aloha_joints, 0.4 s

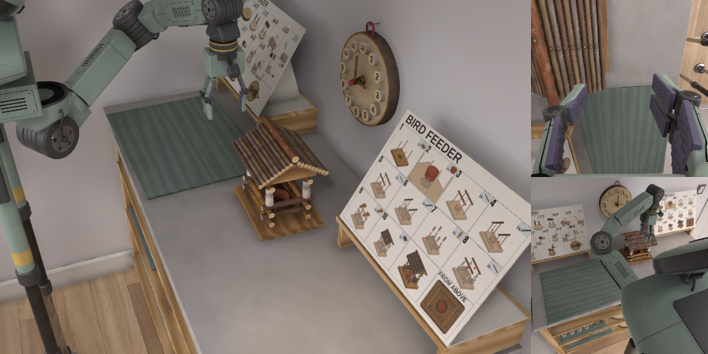R joints -34 119 67 95 58 108 20, 631 -163 311, 0 1 -100, -100 4 0, 72. Torso joints 604. Base. Camera 233 -1357 982, 32 76 -57, 92 -38 1
[-0.597, 2.076, 1.162, 1.656, 1.005, 1.889, 0.354, 0.60, 0.604, 0.000, 0.000, 0.000]

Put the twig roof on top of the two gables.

done
